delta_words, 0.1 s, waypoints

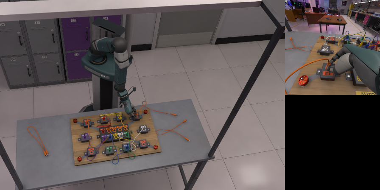R 126 1781 1284, 58 81 3, -6 8 -99, 2, tips 15 35 124, 16 60 125, 7 45 63. Base. Camera 1846, 8 77 63, 100 -10 0

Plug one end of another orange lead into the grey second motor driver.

R down 1 near 1 tipaway 0 open 7t500494500i499504500m500499506 B500500500
